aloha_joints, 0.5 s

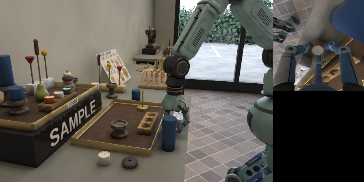R joints -46 37 104 -12 33 40, 322 358 31, 0 0 -100, 97 25 0, 32, tips 0 -26 146, 20 11 146, -19 11 145. Torso joints 261. Base. Camera 74 1124 428, 45 -84 -29, -88 -47 1
[-0.796, 0.645, 1.824, -0.202, 0.575, 0.704, 0.22, 0.000, -0.026, 0.146, 0.020, 0.011, 0.146, -0.019, 0.011, 0.145, 0.261, 0.000, 0.000, 0.000]

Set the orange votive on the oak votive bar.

[-0.767, 0.607, 1.666, -0.154, 0.764, 0.609, 0.12, 0.000, -0.017, 0.143, 0.009, 0.005, 0.141, -0.008, 0.004, 0.140, 0.261, 0.000, 0.000, 0.000]
